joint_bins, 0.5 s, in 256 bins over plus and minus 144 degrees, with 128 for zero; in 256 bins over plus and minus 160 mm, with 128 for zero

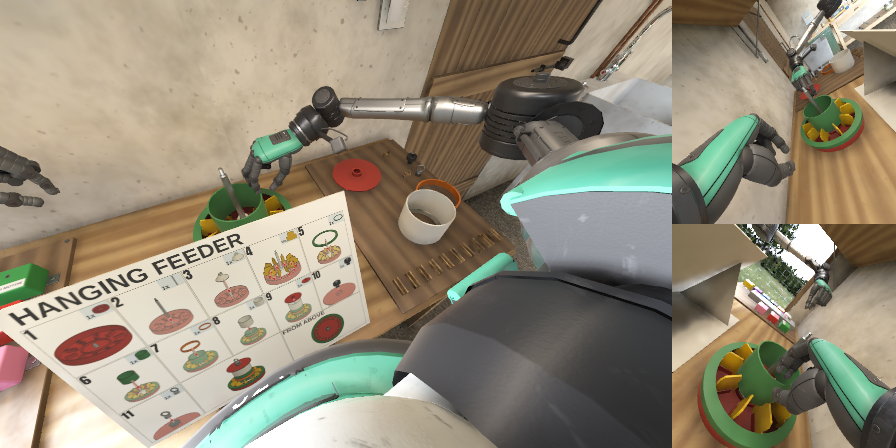R joints 83 55 -93 89 142 -49 -78, 498 -109 146, 5 36 -93, 8 93 37, 20, tips 15 29 124, 23 64 125, 5 64 125, -10 41 60, -22 40 54. L joints 79 54 -69 69 132 -75 -72, 559 231 239, 6 -34 -94, -16 93 -34, 5, tips 15 -33 125, 16 -61 126, 6 -44 75, -10 -40 66, -22 -39 60. Torso joints 319. Base. Head -31 50. Camera 90 -39 517, 50 -33 -80, -52 -85 3

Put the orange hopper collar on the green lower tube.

126 148 130 141 125 132 133 54 128 128 128 128 128 128 128 128 128 128 128 130 127 128 129 128 128 128 128 128 128 128 12 128 128 128 128 128 128 128 128 128 128 128 128 128 128 128 128 128 128 128 128 128
